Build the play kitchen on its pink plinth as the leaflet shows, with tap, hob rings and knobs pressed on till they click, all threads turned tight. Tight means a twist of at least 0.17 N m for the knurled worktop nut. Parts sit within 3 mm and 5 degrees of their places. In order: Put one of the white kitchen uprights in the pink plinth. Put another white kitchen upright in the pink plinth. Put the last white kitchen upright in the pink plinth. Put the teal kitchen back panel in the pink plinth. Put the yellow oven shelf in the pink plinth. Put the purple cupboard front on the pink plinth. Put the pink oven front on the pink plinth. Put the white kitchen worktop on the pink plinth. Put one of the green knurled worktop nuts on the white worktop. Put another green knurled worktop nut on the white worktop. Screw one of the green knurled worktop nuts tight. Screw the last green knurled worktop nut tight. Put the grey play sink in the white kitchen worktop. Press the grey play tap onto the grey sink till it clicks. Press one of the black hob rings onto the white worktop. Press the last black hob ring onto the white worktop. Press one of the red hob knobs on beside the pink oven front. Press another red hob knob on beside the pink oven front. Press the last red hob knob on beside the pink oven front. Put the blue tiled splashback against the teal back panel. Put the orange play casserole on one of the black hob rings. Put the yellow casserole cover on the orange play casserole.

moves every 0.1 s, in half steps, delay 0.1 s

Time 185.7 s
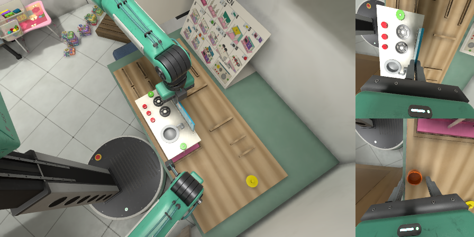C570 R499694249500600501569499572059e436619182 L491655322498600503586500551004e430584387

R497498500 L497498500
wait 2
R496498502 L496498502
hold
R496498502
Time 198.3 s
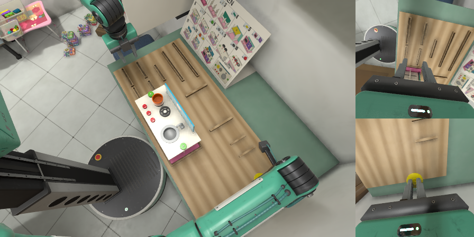C570 R562672256500600501586499551010e481618208 L444656370500600500586500551040e374572425

R448400543
R424428561
R407458573
R399480581
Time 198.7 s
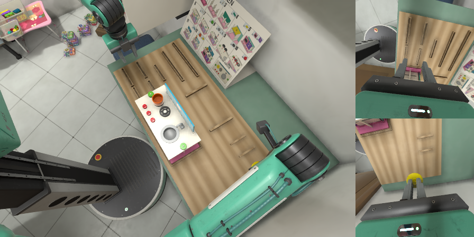C570 R552651265500600501586499551010e480619208 L444656370500600500586500551040e374572425

R400494583
R400498583e462524544
R401498581e463520542
R400500580e461520548
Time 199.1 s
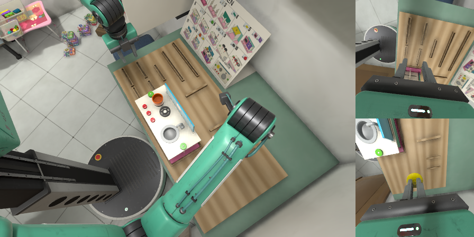C570 R530648283500600501586500551010e471625217 L444656370500600500586500551040e374572425

R399500581e459518552
R400498580e472512544
R401498581e491504536
R403500579e501500536
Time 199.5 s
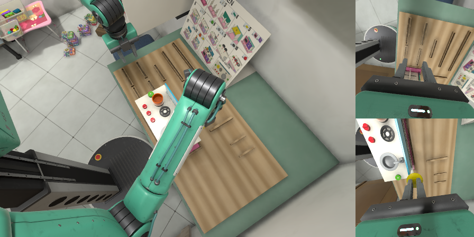C570 R508648301500600500586500551010e463629227 L444656370500600500586500551040e374572425

R403500579e499500542
R403500579e493500550
R405504576e483502555
R420522563e474504545
